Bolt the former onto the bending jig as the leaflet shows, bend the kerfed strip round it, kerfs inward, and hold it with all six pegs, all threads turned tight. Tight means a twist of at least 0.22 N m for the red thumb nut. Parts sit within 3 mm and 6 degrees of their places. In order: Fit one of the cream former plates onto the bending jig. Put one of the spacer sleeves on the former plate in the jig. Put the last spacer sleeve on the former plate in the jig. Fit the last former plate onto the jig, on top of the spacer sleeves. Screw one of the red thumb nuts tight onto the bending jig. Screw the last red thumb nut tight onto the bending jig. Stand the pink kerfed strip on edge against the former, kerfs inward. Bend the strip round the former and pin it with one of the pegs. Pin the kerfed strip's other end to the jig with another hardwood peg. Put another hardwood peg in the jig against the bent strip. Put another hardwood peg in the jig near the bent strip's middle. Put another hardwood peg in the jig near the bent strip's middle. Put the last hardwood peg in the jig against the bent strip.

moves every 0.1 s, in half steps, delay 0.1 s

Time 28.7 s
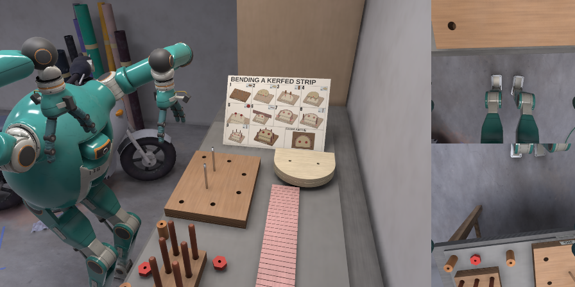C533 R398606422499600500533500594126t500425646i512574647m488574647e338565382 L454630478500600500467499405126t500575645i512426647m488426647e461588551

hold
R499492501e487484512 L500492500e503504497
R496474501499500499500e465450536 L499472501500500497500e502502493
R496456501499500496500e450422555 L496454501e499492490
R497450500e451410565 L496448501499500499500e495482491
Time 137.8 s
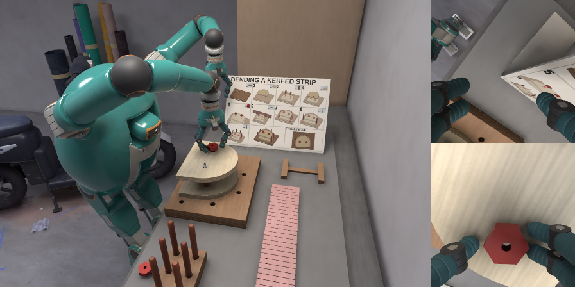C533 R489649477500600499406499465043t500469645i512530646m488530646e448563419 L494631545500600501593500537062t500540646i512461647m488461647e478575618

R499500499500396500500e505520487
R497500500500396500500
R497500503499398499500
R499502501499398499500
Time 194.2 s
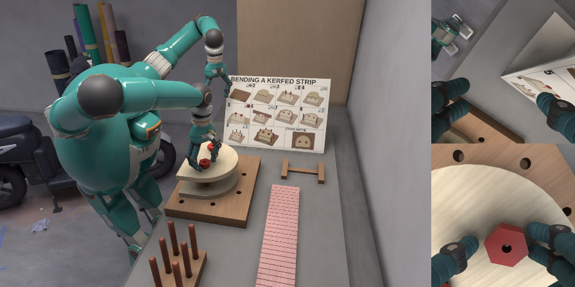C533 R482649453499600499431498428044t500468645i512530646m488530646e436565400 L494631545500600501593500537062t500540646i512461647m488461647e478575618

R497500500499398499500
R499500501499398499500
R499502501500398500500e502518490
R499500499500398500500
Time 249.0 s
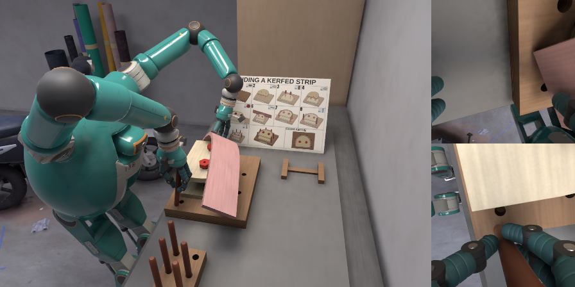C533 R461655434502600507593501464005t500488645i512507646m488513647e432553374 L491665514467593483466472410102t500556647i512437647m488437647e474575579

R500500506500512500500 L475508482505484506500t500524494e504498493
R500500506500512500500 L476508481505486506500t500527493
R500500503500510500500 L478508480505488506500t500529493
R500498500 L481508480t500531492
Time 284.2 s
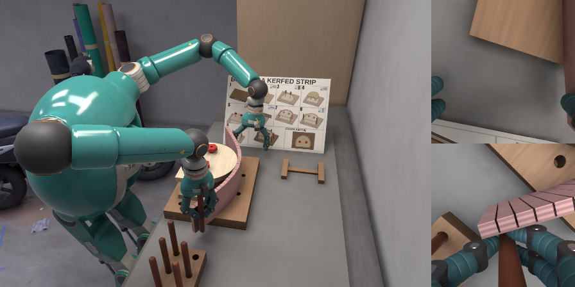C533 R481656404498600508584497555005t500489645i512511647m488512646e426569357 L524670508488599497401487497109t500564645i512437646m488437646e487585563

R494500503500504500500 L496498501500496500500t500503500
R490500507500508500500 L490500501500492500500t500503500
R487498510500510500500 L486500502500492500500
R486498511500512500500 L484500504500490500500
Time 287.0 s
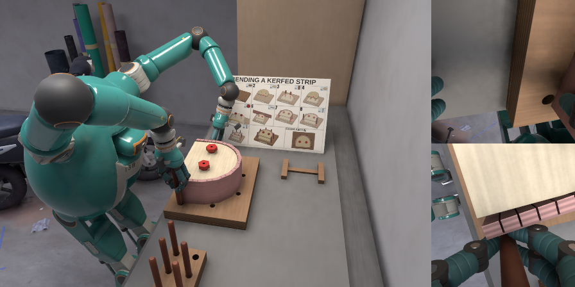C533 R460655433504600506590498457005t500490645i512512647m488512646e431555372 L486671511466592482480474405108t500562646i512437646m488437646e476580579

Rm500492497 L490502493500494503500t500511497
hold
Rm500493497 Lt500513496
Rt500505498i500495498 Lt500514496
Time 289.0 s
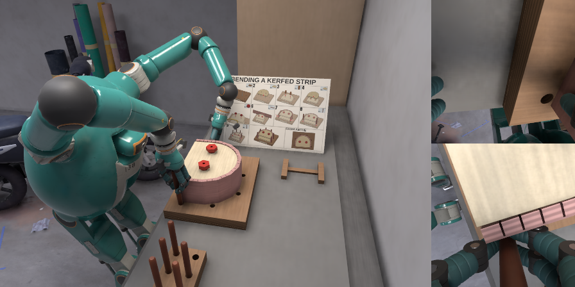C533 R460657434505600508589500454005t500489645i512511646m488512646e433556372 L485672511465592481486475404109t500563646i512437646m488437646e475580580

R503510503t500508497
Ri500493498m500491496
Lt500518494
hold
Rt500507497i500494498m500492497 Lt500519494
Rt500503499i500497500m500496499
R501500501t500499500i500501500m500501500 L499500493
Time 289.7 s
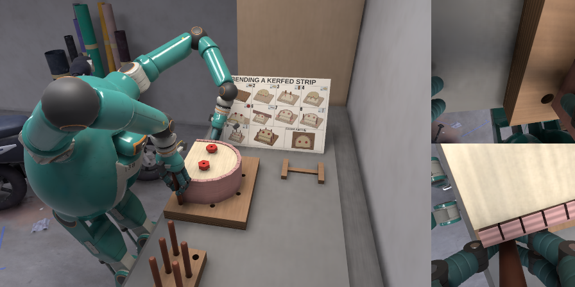C533 R460659434505600508589500454005t500489645i512511646m488512646e434557372 L485672511465592481486475404109t500563645i512437646m488437646e475580580

R500500500t500498500i500502500m500501500
R500498497501500499500t500497500i500503500m500503500 L499498493
Rt500497500i500504500m500504500
R501500499500498500500t500491500i500509500m500509500
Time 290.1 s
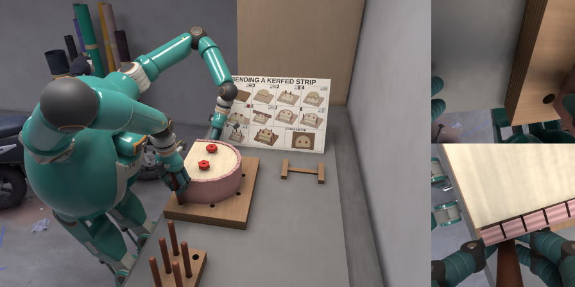C533 R460659434505600508589499454010t500486645i512514647m488514646e433557372 L485672512465592481486475404111t500565645i512437646m488437646e475580580

R502490496t500490500i500512500m500508500 L499498490
R500474494501498501500i500511500m500506500e482488492
R499456493t500496500i500506500 Lt500516495
R500444492501500504500i500501500
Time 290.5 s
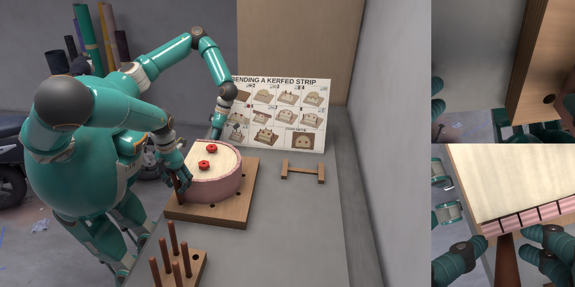C533 R460654434504600509589500455030t500477645i512525646m488522646e431556371 L485672512465592481486475404111t500565645i512437646m488437646e475580580

R500446492i500498500 Lt500515495
R500456492503500503500
R500474494i500498500
R500490497
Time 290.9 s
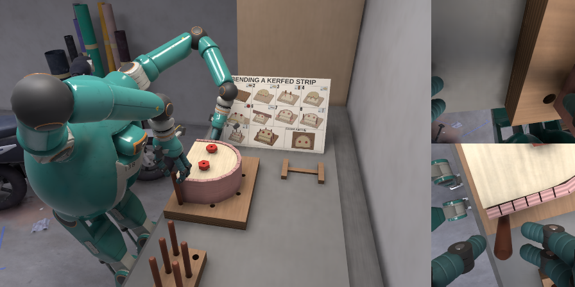C533 R461644432503599510589502455031t500476645i512524646m488523646e425553367 L485672512465592481486475404111t500565646i512437646m488437646e475580580

Lt500514495
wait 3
Lt500514495
R499502496
hold
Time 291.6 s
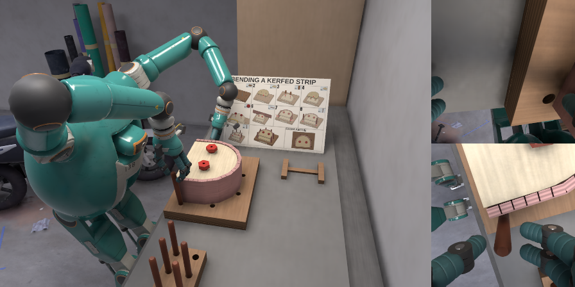C533 R461643432502600510589502455030t500476645i512524646m488523646e424553367 L485672511465592481486475404111t500565645i512437646m488437646e475580580

hold
Lt500514496
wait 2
Lt500513496
hold
Rt500505500i500495500m500495500
R496500498499500499500
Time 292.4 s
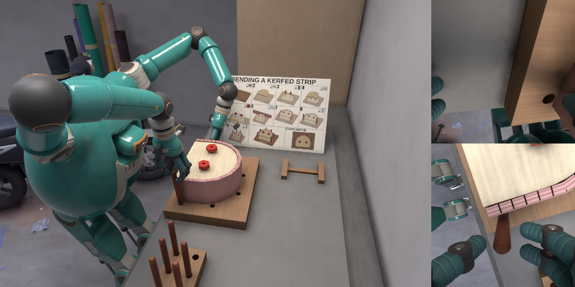C533 R460643432502600510589502455030t500476645i512524646m488523646e424553367 L485672511465592481486475404110t500565645i512437646m488437646e475580580

Rt500505500i500495500
R497500500t500505500i500495500m500495500
R497500500t500505500i500495500
R497500500500502497500t500505500i500495500m500495500
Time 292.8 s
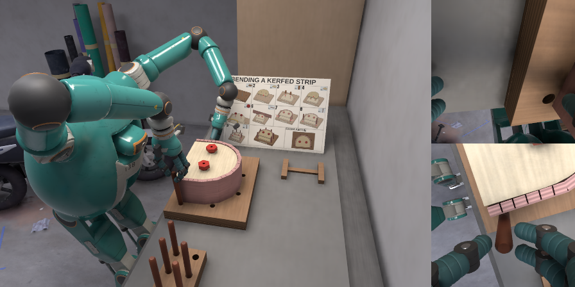C533 R460643432503600509589502455019t500482645i512518646m488518646e424553367 L485672511465592481486475404110t500565645i512437646m488437646e475580580

R499500499t500505500i500495500m500495500
R500500497500500500500t500504500i500495500m500495500 Lt500512496
Rt500501500i500499500m500499500
Rt500506497i500496498m500497498
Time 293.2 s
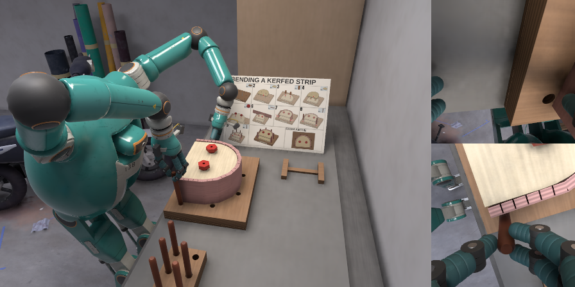C533 R460643432504600509589501454008t500487646i512513647m488512647e424553367 L485672511465592481486475404110t500564645i512437646m488437646e475580580

Rt500509495i500493496m500495497 Lt500513497
Ri500493497
Rt500509496i500492497m500494498
Ri500492497
Rt500510496i500491497m500493498
R499498499m500494498
R499496499i500492497
hold
Rt500509496m500495498 Lt500512496
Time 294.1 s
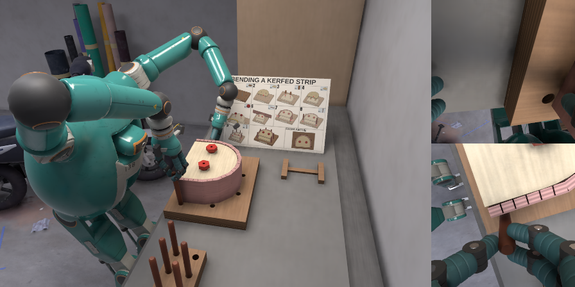C533 R460643432504600509589501454005t500489645i512512646m488510646e424553367 L485672511465592481486474404110t500564646i512437646m488437646e475580580

hold
Rt500508497i500493498
R500498500
R500498503499500501500
R503500506494500503500m500496499
R503502509491500503500t500507497i500494497 Lt500513496
R504504510491500503500
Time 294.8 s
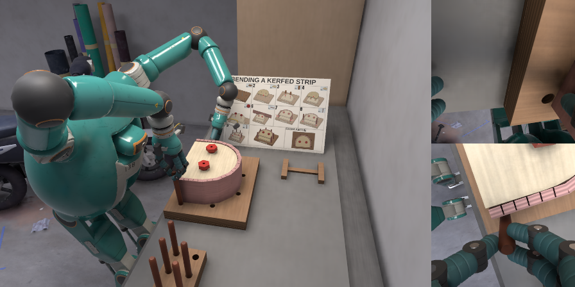C533 R460643433503600507589501454005t500489645i512512646m488511646e425552369 L485672511465592481486475404109t500564646i512437646m488437646e475580580

R503508509493500504500t500506497e520490530
R501514504494500503500i500494498
R501518501496500501500t500507497
R500516500t500508497i500493498 Lt500512496
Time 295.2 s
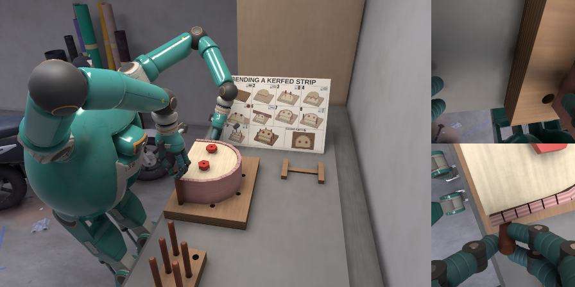C533 R461645435501600501589500454005t500489645i512512646m488511646e430550375 L485672511465592481486475404110t500564646i512437646m488437646e475580580

R500514500t500510496i500492497m500494498
R499512499t500511495i500491496m500493497
R499510499
Rt500509496i500491497
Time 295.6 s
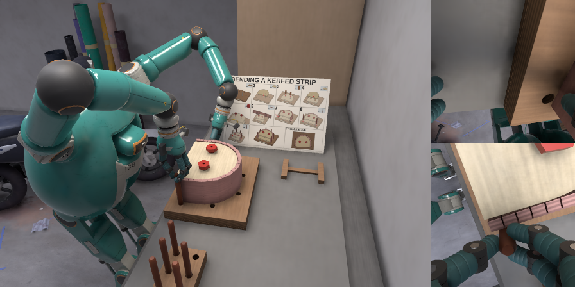C533 R461648435500600500589500454004t500489645i512512646m488511646e432551376 L485672511465592481486475404110t500564645i512437646m488437646e475580580

Ri500492497m500494498
Rt500510495i500491496m500493497
hold
R499500499
Ri500491497
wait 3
R501502499t500505498i500495498m500496499
Rt500501500i500499500m500499500
Rt500499500i500502500m500502500
R499500499t500498500i500503500m500503500
R499486499t500496500i500504500m500504500
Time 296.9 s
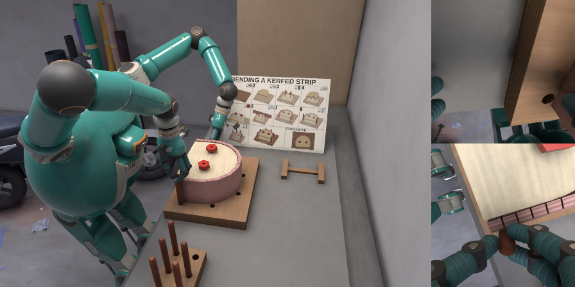C533 R461648435500600500589500454006t500488645i512512646m488511646e432551376 L485672511465592481486475404110t500564645i512437646m488437646e475580580

R499468496t500491500i500509500m500508500
R500462483500498500500t500486500i500513500m500514500
R501466466499494501500m500511501 Lt500511497
R503480442499492501500
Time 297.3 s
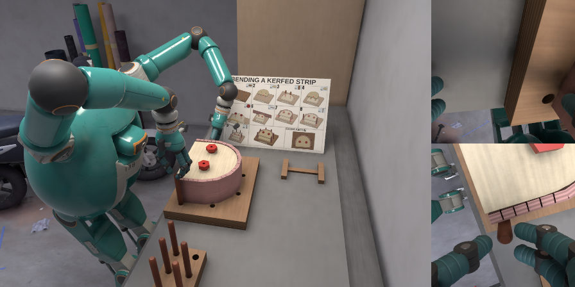C533 R461643434501600500589500455024t500479645i512521646m488520646e428550374 L485672511465592481486475404110t500564645i512437646m488437646e475580580

R504494419500488500500t500497501e452520443
R501500405501486501500e442528436
R501500400500486500500e441536438
R503500395500486500500e439536445
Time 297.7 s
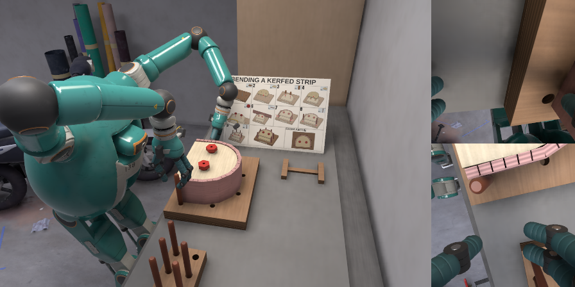C533 R462640418500600500593500463038t500472646i512527646m488526647e418554362 L485672511465592481486475404110t500564645i512437646m488437646e475580580

R503500398500486500500
R503502407499486501500
R502502421499488501500
R503500439497490500500
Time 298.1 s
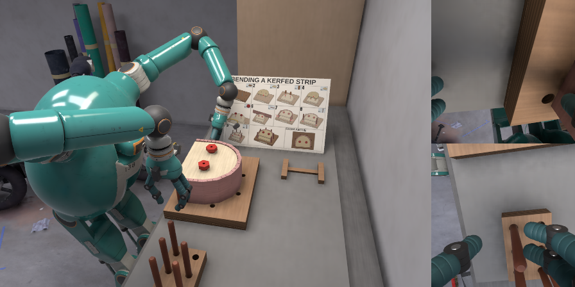C533 R463640396500600500596500473038t500472646i512527646m488526647e405562351 L485672511466592481486475404109t500564645i512437646m488437646e475580580

R501500458499494499500
R501500477
hold
hold
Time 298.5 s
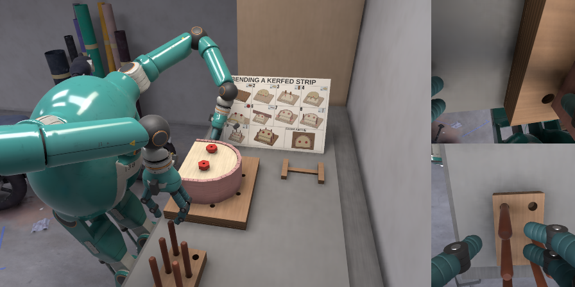C533 R464639387500600500597500477038t500472646i512527646m488526647e400566348 L485672511465592481486475404109t500564645i512437646m488437646e475580580

hold
R499500499
R499504499t500505500i500497501m500496500
R497518497t500506500i500496501m500495500
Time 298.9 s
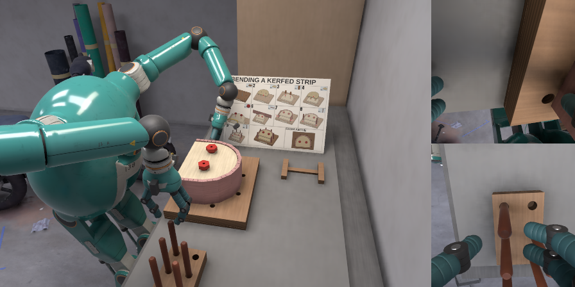C533 R464639387500600499597500477038t500472646i512527646m488526647e400566348 L485672511465592481486475404109t500564645i512437646m488437646e475580580

R499534496t500506500i500496500m500495500
R499536496t500506500i500494500m500495500
R499530499t500506500i500494500m500495500e507500502
R499518499t500506500i500495500m500495500
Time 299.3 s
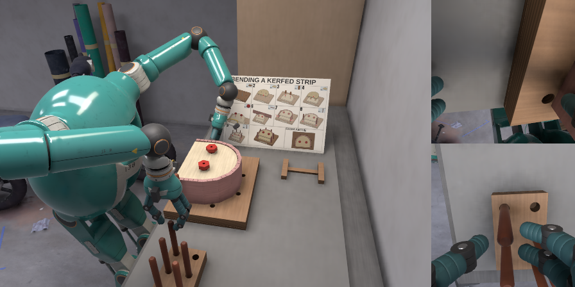C533 R464645386500600499597500477026t500479646i512523647m488521647e401567347 L485672511465592481486475404109t500564645i512437646m488437646e475580580

Rt500506500i500494500m500495500
Rt500506500i500495500m500495500
Rt500505500i500495500m500495500
Ri500494500m500495500
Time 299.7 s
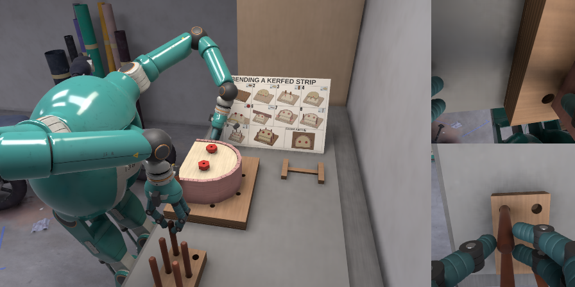C533 R464647386500600499597500477012t500486646i512516647m488515647e402567348 L485672511465592481486475404109t500564645i512437646m488437646e475580580

Rt500502499i500498499m500499499
Rt500505497i500496498m500498498
Rt500508496i500495497m500496498
Rt500508497i500494498
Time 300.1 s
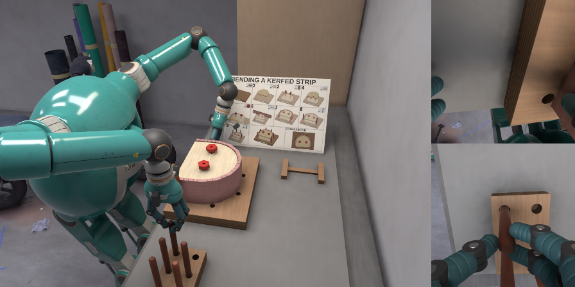C533 R464647386500600499597500477007t500488645i512514647m488512646e402567348 L485672511465592481486475404109t500564645i512437646m488437646e475580580

Ri500493498m500496499
Rt500505498i500494498m500498499
hold
R500498500
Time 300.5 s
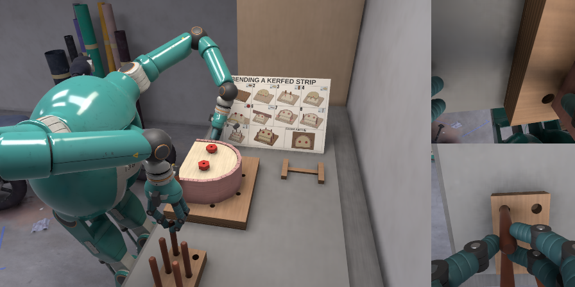C533 R464647386500600500597500477005t500490645i512514647m488511646e402567348 L485672511465592481486475404109t500564645i512437646m488437646e475580580

R500482500
R500464500500498500500 Lt500511498
R501444504
R501428513
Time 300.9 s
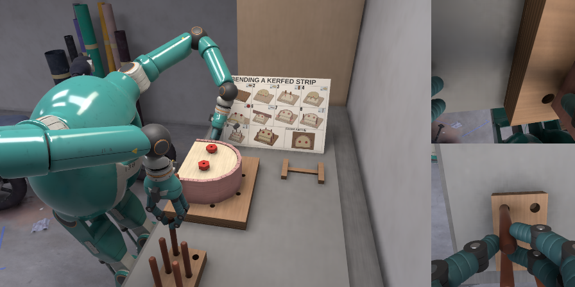C533 R464643386500600499597499478006t500489645i512514647m488511645e401566348 L485672511465592481486475404109t500564646i512437646m488437646e475580580

R502418534
R506412553500498500500
R507412562 Lt500512496
R507416568500496503500
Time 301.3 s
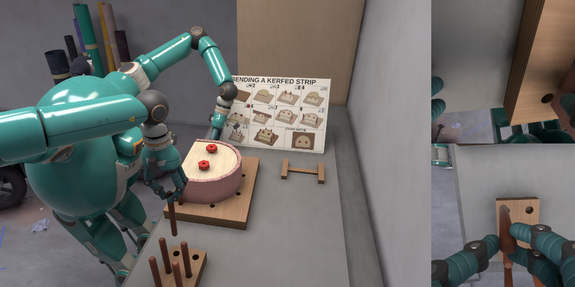C533 R465626394501600499598499478006t500490645i512514647m488511645e402561351 L485672511465592480486474404109t500563646i512437646m488437646e475580580

R508434578e547470535 Lt500512496
R510458592500496500500
R511482602500496500500t500506497i500493497
R511494608500496500500t500505498m500498500
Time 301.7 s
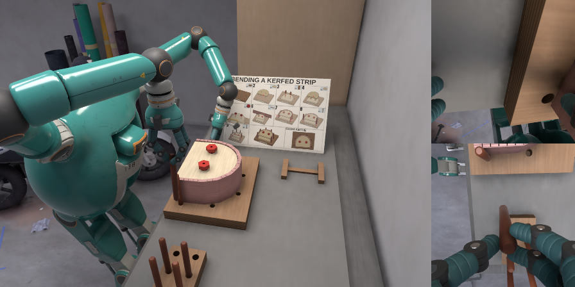C533 R466611412500600499598500481006t500490645i512514647m488511645e412553359 L485672511465592481486475404109t500563646i512437646m488437646e475580580

R511500608501496499500e556468568 Lt500513496
R511500608503496500500i500494498e552470575
R511500608503494500500t500506498i500493498m500497499e559484574
R511502608501494499500t500505498i500494498m500498499e563498572
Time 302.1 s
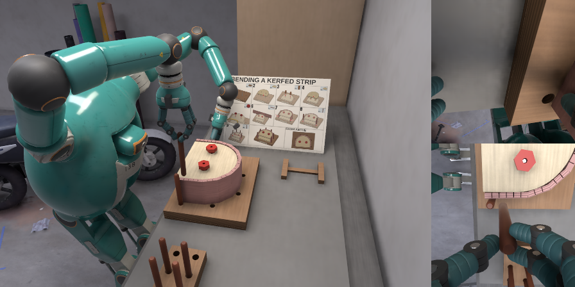C533 R469611436500600499599500484006t500489645i512514646m488511646e424546375 L485672511465592481486475404110t500564646i512437646m488437646e475580580

R511500608501496499500t500506497i500493497
R511502608500496500500t500507497i500492497m500497499
R511498608501496499500t500505498i500494498m500498500 Lt500512496
R511500608503496500500m500498499e531496594
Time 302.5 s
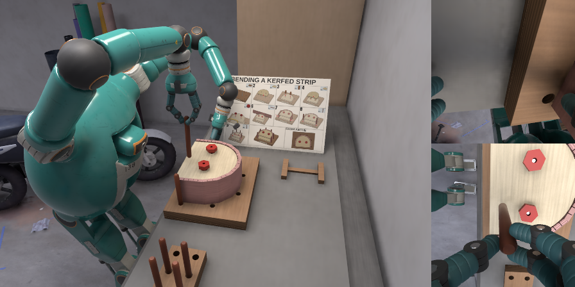C533 R471611461500600499599500488005t500490645i512514646m488511646e437545393 L485672511465592481486475404110t500564646i512437646m488437646e475580580

R511500608501494499500t500506498i500493498e534510594
R510500606501494499500t500507497i500492497m500497498e537524594
R510504604t500508497i500491497m500496499
R510506595501496499500t500506497i500492497m500497499
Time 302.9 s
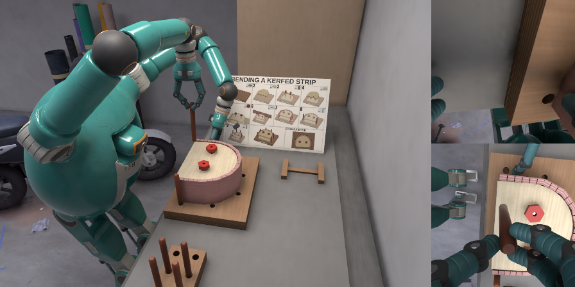C533 R473611485499600499600501492005t500490645i512514647m488511646e445547415 L485672511465592481486475404110t500564645i512437646m488437646e475580580

R508522575t500507497
R504542551501498499500i500491497m500497499
R505566523t500506497i500492497m500498499e516526523
R503582500500498500500t500504498i500493497e517524503
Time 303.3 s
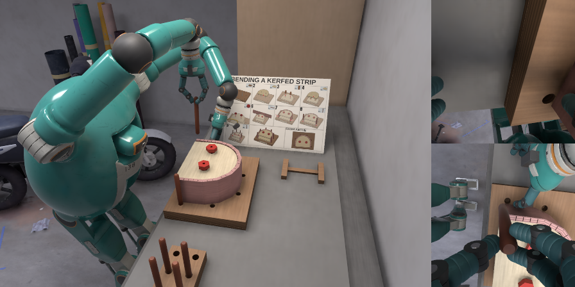C533 R474617502500600499600500494005t500490645i512514647m488510646e448553431 L485672511465592481486475404110t500564645i512437646m488437646e475580580

R502586490e519526493
R502578487m500499500e519526493 Lt500511497
R500560489t500505498i500494498
R499540493
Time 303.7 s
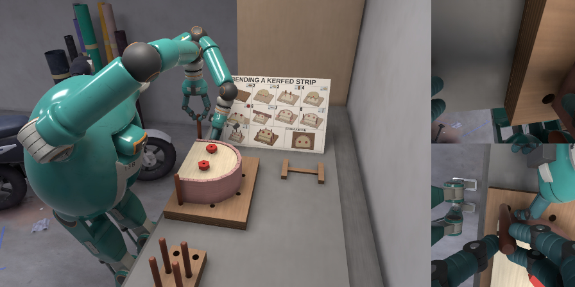C533 R475635502499600499600501495005t500489645i512513646m488510645e453559432 L485672511465592481486475404110t500564645i512437646m488437646e475580580

R499520496
hold
hold
R500500497501500499500
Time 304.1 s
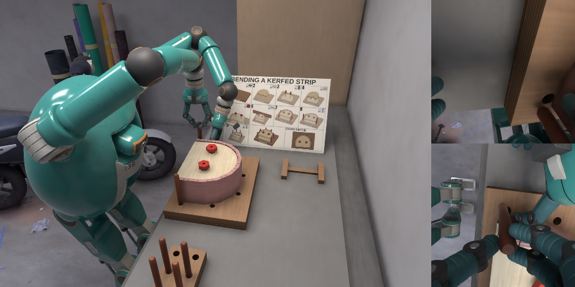C533 R475640501499600500600501495006t500489645i512514646m488510646e454561431 L485672511465592481486475404110t500564645i512437646m488437646e475580580

R500500494
R502502490500500497500
R502502487499500496500
R502504487499500496500
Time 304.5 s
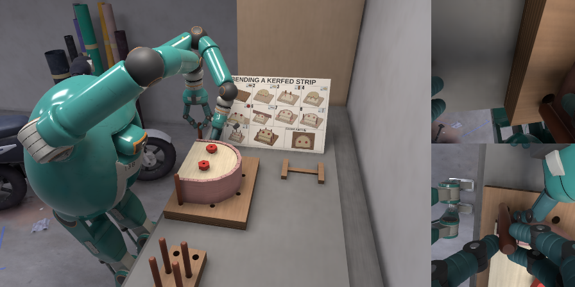C533 R475640500501600500600499495006t500489645i512514646m488510646e454561430 L485672511465592481486475404110t500564645i512437646m488437646e475580580

R500506489500500497500
R499508493 Lt500511497
R500508497
R501508499
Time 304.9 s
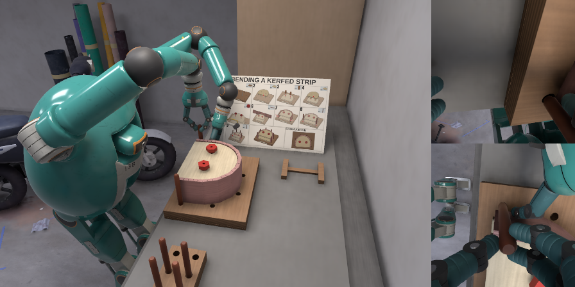C533 R475642498503600500600497495006t500489645i512514646m488510646e454560429 L485672511465592481486475404110t500564645i512437646m488437646e475580580

R500508500
R499504499 Lt500510497
hold
hold
R499500499
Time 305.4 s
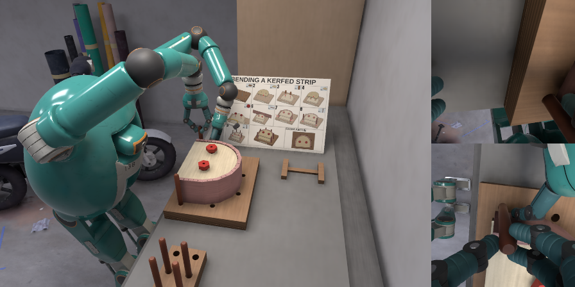C533 R475643498503600500600497495006t500489645i512514646m488510646e454561429 L485672511465592481486475404109t500564645i512437646m488437646e475580580

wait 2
R499508499t500507498i500492497m500497499
R499516499
R500520500t500507497
R500518500t500507497
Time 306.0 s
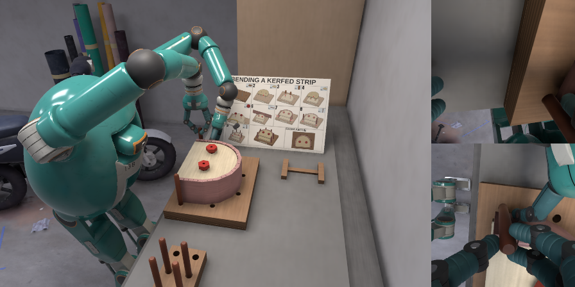C533 R475645498503600500600497495005t500490645i512514646m488510646e455562429 L485672511465592481486475404109t500563645i512437646m488437646e475580580

R500516497t500506497
R500514497t500506498
Rm500498499 Lt500511498
hold
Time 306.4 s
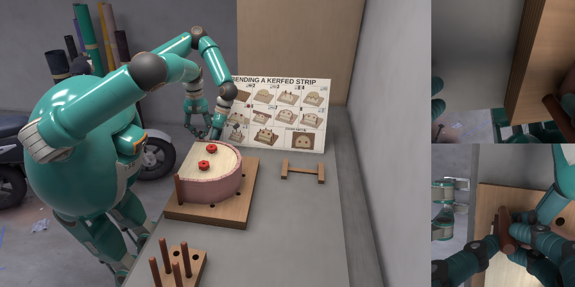C533 R475649498503600500600497495005t500490645i512514646m488510646e456564430 L485672511465592481486475404109t500563645i512437646m488437646e475580580

Rt500507497m500497499
Ri500491497 Lt500511497
Rt500506497i500493497 Lt500503498i500505500m500505500
Rt500502499i500498499m500499499 L500498503t500491499i500513500m500512500
Rt500499500i500501500m500501500 L501492513t500490499i500513500m500512500
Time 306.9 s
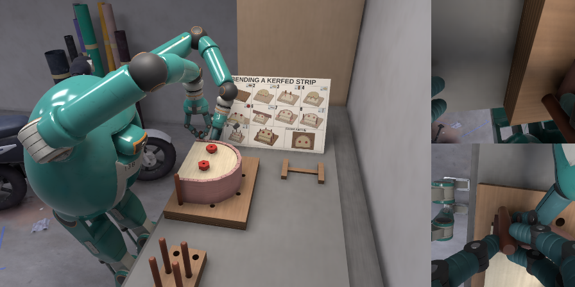C533 R475649498503600500600497495005t500490645i512514646m488510646e456564430 L485671511465592480486474404105t500562646i512440646m488440646e475580580

Rt500498500i500502500m500503500 L502478523503502494500t500490500i500513500m500512500
R500500500t500496500i500503500m500504500 L499462528506502489500t500493500i500513500m500512500
R500482500t500496500i500504500m500505500 L496452528508502485500t500494500i500513500m500512500
R499462496t500487500i500512500m500512501 L492446527509504483500t500494500i500512500m500512500
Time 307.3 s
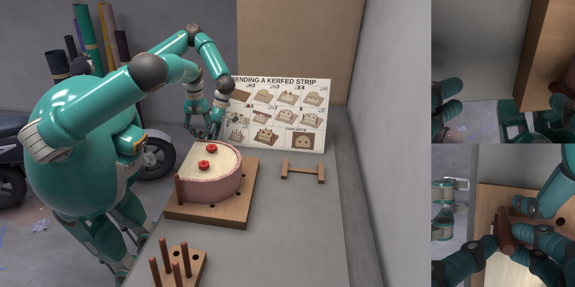C533 R475648498502600500600498495011t500486645i512517646m488513645e456564429 L485665516471594483483478404078t500551645i512457646m488456646e471578584

R499458482t500486500m500512501 L491444525512504483500t500492500i500512500m500512500
R498468460500498500500i500507500m500510501e485470464 L491444525512502483500t500491500i500512500m500512500
R498482431500496500500t500495500i500502500 L491444525509502483500t500490500i500512500m500512500
R498494408 L491444525509502483500t500488500i500512500m500512500
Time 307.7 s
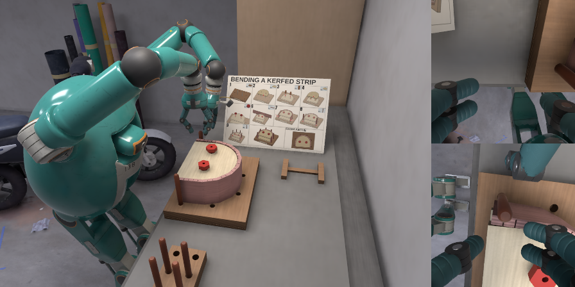C533 R475641492503600500600497496036t500473645i512527646m488525647e453559425 L483653522483598491479488403054t500542645i512472646m488470647e462574591

R497500395500496500500 L491444525512502483500t500488500i500505500m500506500
R496500391499496501500e480492403 L492448524510502485500t500488500i500505500m500505500
R497500390499496501500e472492406 L492456521507502487500t500488500m500504500
R497500390499496501500 L494464517507502490500t500499500m500502500
